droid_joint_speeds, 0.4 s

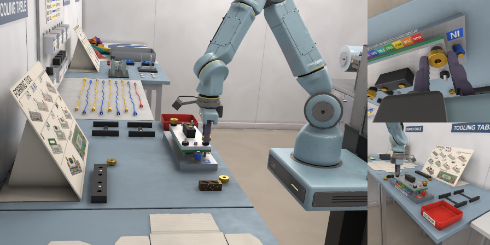R joints 30 28 45 126 -44 44 -148, 448 38 90, 0 0 -100, 10 100 0, 27. Torso joints 511. Base. Camera 748 1255 480, -18 -94 -27, -98 17 7

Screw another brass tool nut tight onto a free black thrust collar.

[-0.32, -0.14, -0.38, 0.06, 0.34, -0.15, 1.41, 1.00, 0.000, 0.000, 0.000, 0.000]
